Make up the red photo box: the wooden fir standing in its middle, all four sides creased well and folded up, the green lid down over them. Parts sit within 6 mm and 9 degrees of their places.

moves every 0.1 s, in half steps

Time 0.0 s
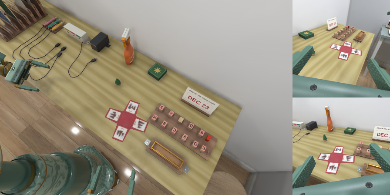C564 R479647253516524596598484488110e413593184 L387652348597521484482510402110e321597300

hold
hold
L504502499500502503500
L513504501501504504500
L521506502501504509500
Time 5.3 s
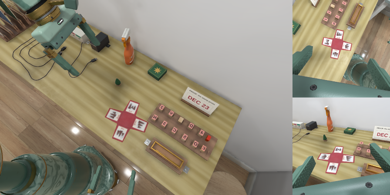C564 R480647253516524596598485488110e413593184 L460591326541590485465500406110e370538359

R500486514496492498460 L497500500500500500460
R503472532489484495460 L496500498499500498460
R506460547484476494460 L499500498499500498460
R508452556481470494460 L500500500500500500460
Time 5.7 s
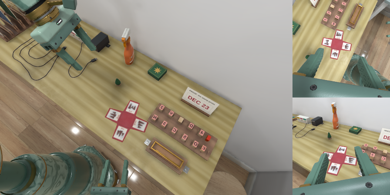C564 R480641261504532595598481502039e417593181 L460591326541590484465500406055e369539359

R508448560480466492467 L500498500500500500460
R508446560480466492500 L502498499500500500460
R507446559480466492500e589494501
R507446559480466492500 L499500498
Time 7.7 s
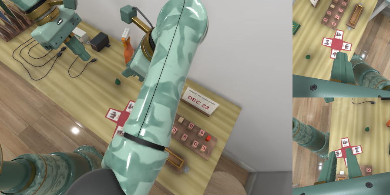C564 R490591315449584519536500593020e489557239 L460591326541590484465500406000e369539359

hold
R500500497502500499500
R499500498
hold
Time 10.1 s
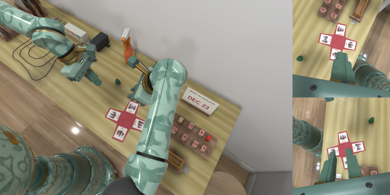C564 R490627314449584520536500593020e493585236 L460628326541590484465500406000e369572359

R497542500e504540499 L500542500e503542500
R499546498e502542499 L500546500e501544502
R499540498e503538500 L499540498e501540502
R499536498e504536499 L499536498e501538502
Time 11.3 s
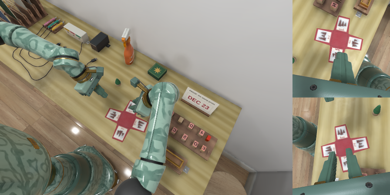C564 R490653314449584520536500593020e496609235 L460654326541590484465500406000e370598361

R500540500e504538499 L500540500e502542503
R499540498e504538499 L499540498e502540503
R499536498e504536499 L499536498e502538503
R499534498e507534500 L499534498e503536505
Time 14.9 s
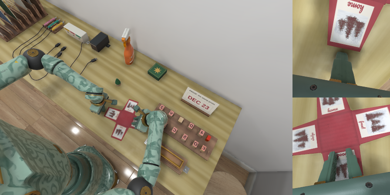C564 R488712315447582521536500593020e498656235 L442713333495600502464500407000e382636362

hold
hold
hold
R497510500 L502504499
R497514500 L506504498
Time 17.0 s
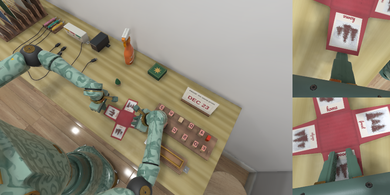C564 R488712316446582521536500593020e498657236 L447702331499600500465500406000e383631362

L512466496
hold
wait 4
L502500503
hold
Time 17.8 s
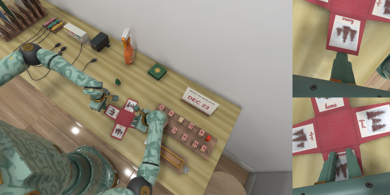C564 R488712316446582521536500593020e498657236 L448699331500600500465500406000e384628362

hold
L501502502
hold
hold
L515476497
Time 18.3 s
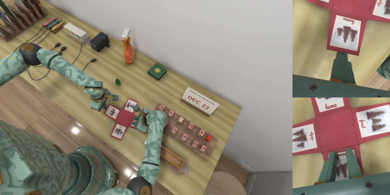C564 R488712316446582521536500593020e498657236 L448699331499600500465500406000e384628362

L529452492
L538444488
L540450484
L543456484
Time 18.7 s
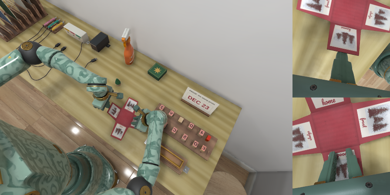C564 R488712316446582521536500593020e498657236 L456687328500600500465500406000e390622358

L546462485
L546470485
L540476487
L497502502
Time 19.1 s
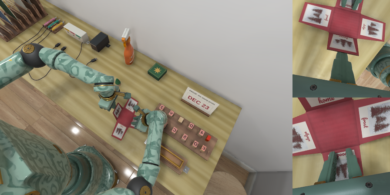C564 R488712316446582521536500593020e498657236 L464682325499600500465500406000e397618352

L452528519
L432550528
L435560526e445540544
L445564522
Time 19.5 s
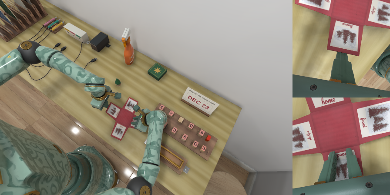C564 R488712316446582521536500593020e498657236 L451692330500600500465500406000e388624360

L455560522499500498500
L486532539496500491500
L523504557492500481500
L554488570490500472500
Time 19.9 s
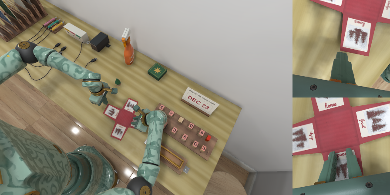C564 R488712316446582521536500593020e498657236 L450697340509599496465499406000e379629365

L568490569490500468500
L583496559487500465500
L592506548486500463500
L597510537486498463500
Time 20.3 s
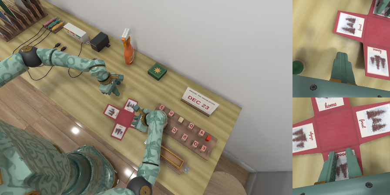C564 R488712316446582521536500593020e498657236 L465697350530595488464499407000e377636365

L595516531487498465500
L578538524490500472500
L553560516493500480500
L527564508
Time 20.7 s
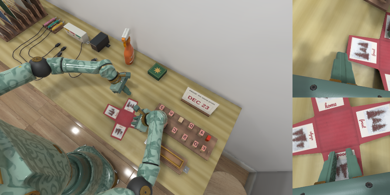C564 R488712316446582521536500593020e498657236 L481706356548586481464499407000e384645358

L511556502501498494500
L503532498
hold
hold
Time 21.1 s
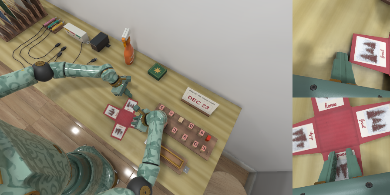C564 R488712316446582521536500593020e498657236 L482712355550585482465500406000e385650355

hold
hold
L501502492500502500500
L501500484
L502490486498502501500
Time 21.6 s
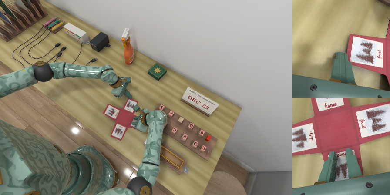C564 R488712316446582521536500593020e498657236 L482711354549585481464500407000e384650355

L501476494
L499466488
L497462482
L496456476
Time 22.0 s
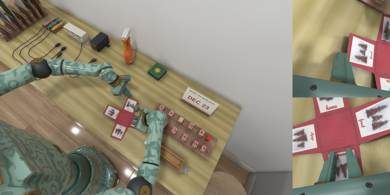C564 R487712316446582521536500593020e498657236 L482704351549585481464500407000e383647358

L494454467
L493458459
L493464451
L490476444
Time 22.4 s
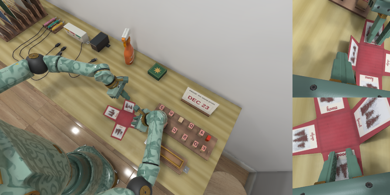C564 R487712316446582521536500593020e498657236 L480696343549585481464500407000e381643361

L486486442
L483502441
L483518441
L487532450
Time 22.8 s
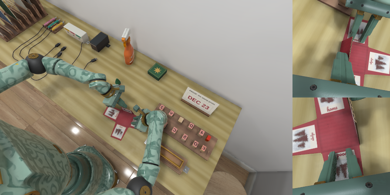C564 R487712316446582521536500593020e498657236 L476697330549585481464500407000e380643361

L491540463
L494548477
L496550491
L501546502
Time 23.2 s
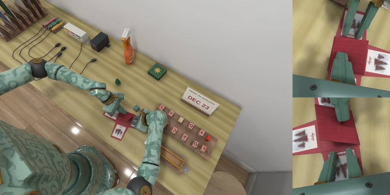C564 R487712316446582521536500593020e498657236 L475707326549585481464500407000e380649359

L502540506
L502524506
L501510504
hold
hold
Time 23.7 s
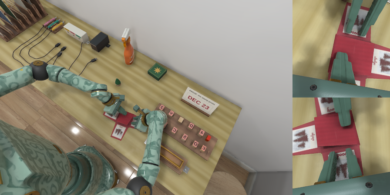C564 R487712316446582521536500593020e498657236 L475710327549585480464499407000e380651358

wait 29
L502490506
L504476509
L508470514
L509474523
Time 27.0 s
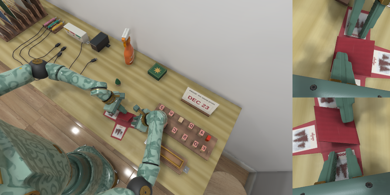C564 R487712316446582521536500593020e498657236 L476707328549585481464500407000e380649359

L512482531
L515488536
L513488532
L510482525
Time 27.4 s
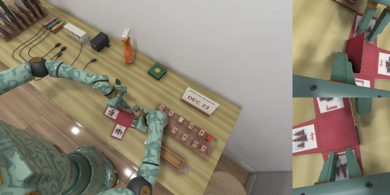C564 R487712316446582521536500593020e498657236 L478704334549585481464499407000e381647359

L506460515
L500438503
L488430479
L474440452
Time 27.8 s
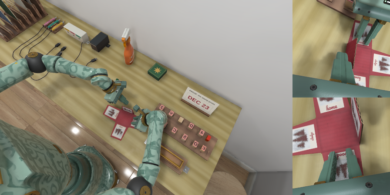C564 R487712316446582521536500593020e498657236 L478692335549585481464500407000e381640362

L464466428e488492511
L458490409
L457508403
L457516403
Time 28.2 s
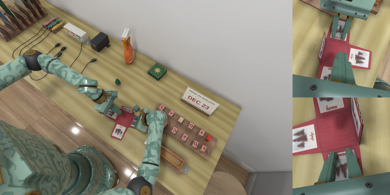C564 R487712316446582521536500593020e498657236 L470688317549585481464500407000e379640363

L458528405
L459536411
L462546414
L466554421
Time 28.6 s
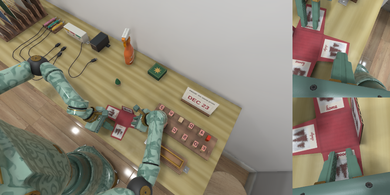C564 R487712316446582521536500593020e498657236 L461695298549585481464500407000e382646359

L479566449
L488576476
L497568495
L500548500
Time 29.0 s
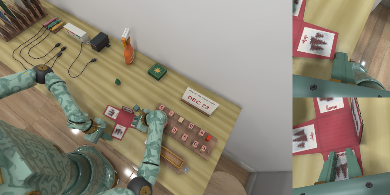C564 R487712316446582521536500593020e498657236 L458710291549585481464500407000e382656355

L500526500
hold
hold
L505502507
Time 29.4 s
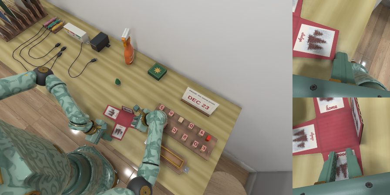C564 R487712316446582521536500593020e498657236 L458712291550585481464500407000e381657354

L509498513
L510488515
L509478509
L511468512
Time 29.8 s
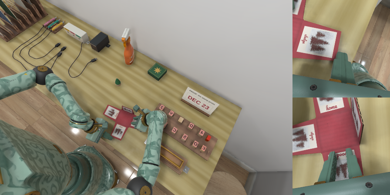C564 R487712316446582521536500593020e498657236 L458710292549585480464499407000e382656355

L514462520
L517456527
L523454535
L530460543
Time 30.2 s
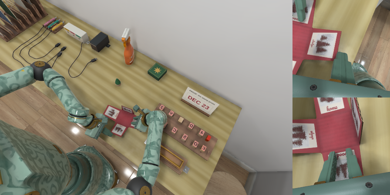C564 R488712316447582521537499593020e498657236 L460701296548585480464499407000e382650357

L535470549
L532482556
L529484555
L529500558
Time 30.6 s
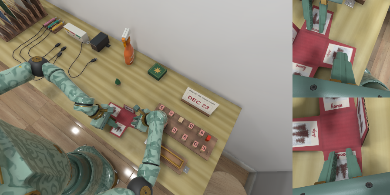C564 R488712316446582521537500593020e498657235 L467696306549585480464499407000e382646360

L529516558
L523530547
L517538535
L509544520
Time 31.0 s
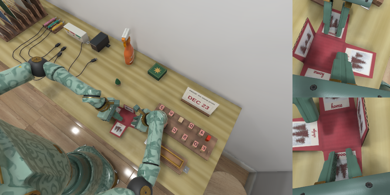C564 R488712316446582521537500593020e498657235 L472702316549585480464499407000e381648359

L504544509
L500538500
L498530497
L498518497
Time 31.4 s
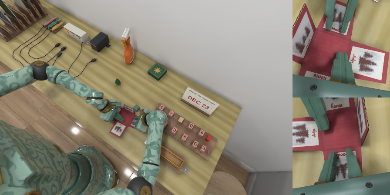C564 R488712316446582521537500593020e498657235 L472710317549585481464500407000e380652358

hold
hold
hold
hold
L495466486
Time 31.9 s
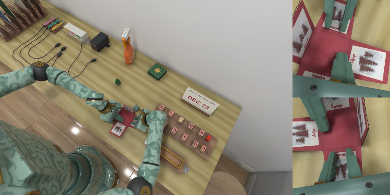C564 R488712316446582521537500593020e498657235 L472710316549585481464500407000e380653357

L487436468
L473434441
L458458419
L449480404
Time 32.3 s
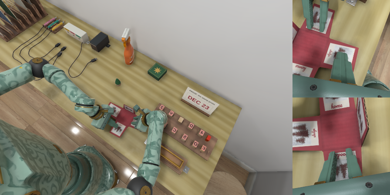C564 R488712316446582521537500593020e498657235 L465698303549585481464500407000e381648359

L449504406
L463538433
L478566462
L491568484
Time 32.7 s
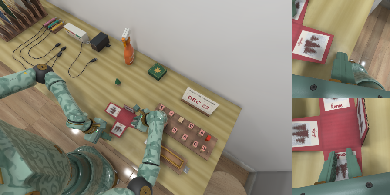C564 R488712316446582521537500593020e498657235 L458708290549585481464500407000e383653355

L497554495
L500530500
hold
L501504502
hold
L501504504
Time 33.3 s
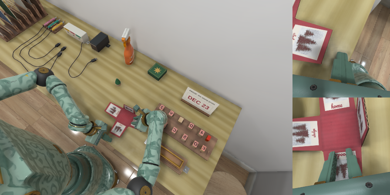C564 R488712316447582521537500593020e498657235 L458712290549585481464500407000e382658353

L501502526500510500500
L501498546500516500500
L501488543500512500500
L504476519500506500500
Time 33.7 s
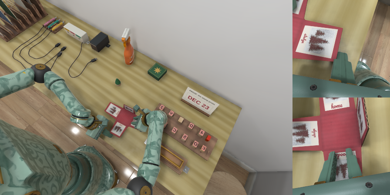C564 R488712316446582521537500593020e498657235 L457711296548585477457499410000e378655357

L507468507
L510464510
L513458518
L517454525
